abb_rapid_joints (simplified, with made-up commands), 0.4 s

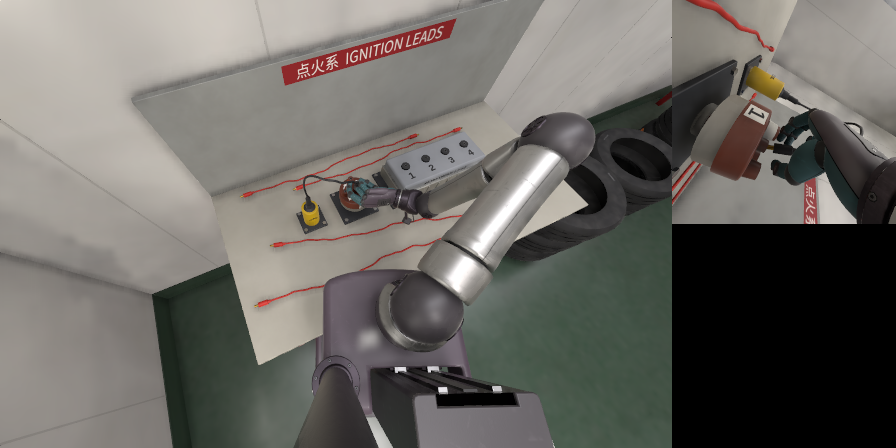R joints 42 70 20 110 -108 -67 -75, 482 76 134, 82 55 -15, -55 83 6, 29, tips 15 24 124, 24 69 126, 6 69 125, -10 40 66, -21 39 59. Torso joints 823. Base. Camera 4 151 837, 43 -1 -90, -2 -100 0
MoveAbsJ [42.2,70.5,20.4,109.8,-107.8,-67.0,-75.5], v10, fine, tool0;
g_MoveTo 29.3;
Set_thumb [15.2,24.3,124.1];
Set_index [23.6,68.8,125.5];
Set_middle [6.1,68.5,125.2];
Set_ring [-9.9,40.0,66.4];
Set_little [-21.4,38.7,59.3];
Set_torso [823.2];
Set_base [0.0,0.0,0.0];

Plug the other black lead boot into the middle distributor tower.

MoveAbsJ [42.2,70.0,20.5,110.1,-107.5,-65.7,-78.5], v10, fine, tool0;
g_MoveTo 28.4;
Set_thumb [15.1,24.9,124.1];
Set_index [23.7,68.8,125.6];
Set_middle [5.9,68.5,125.5];
Set_ring [-10.0,40.4,66.2];
Set_little [-20.8,39.0,59.2];
Set_base [-0.1,-0.2,0.0];
